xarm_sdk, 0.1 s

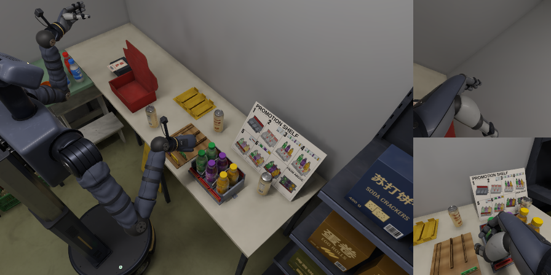R 492 -301 221, 47 42 -78, 67 -75 0, 5, tips 16 32 124, 16 60 124, 6 44 73, -10 40 65, -21 39 59. L 546 331 607, 92 -40 5, -40 -92 -1, 96, tips 15 12 123, 21 -106 124, 4 -106 125, -13 -107 122, -28 -104 102. Base. Camera -70 -867 1272, 47 38 -80, 62 -78 -1
right.set_servo_cartesian([491.5, -301.3, 220.6, 179.7, -39.1, 41.9])
right.set_gripper_position(42)
right.move_thumb(15.5, 31.9, 123.5)
right.move_index(16.1, 59.9, 124.5)
right.move_middle(6.3, 43.6, 73.3)
right.move_ring(-9.6, 40.2, 65.2)
right.move_little(-21.2, 39.1, 58.8)
left.set_servo_cartesian([546.2, 331.0, 606.6, -7.8, -87.1, 164.4])
left.set_gripper_position(850)
left.move_thumb(15.0, 12.0, 123.1)
left.move_index(21.1, -105.6, 124.2)
left.move_middle(4.0, -106.2, 125.3)
left.move_ring(-12.6, -106.9, 121.5)
left.move_little(-28.1, -104.4, 102.2)
base.move(0.0, 0.0, 0.0)

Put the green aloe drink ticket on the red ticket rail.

right.set_servo_cartesian([494.4, -279.6, 207.5, 179.7, -33.7, 49.8])
right.set_gripper_position(37)
right.move_thumb(15.0, 32.3, 124.3)
right.move_index(15.7, 60.0, 125.4)
right.move_middle(6.3, 43.6, 74.1)
right.move_ring(-9.6, 40.2, 66.0)
right.move_little(-21.2, 39.1, 59.7)
left.set_servo_cartesian([546.5, 331.2, 606.5, -7.9, -87.1, 164.4])
base.move(0.1, 0.0, 0.0)
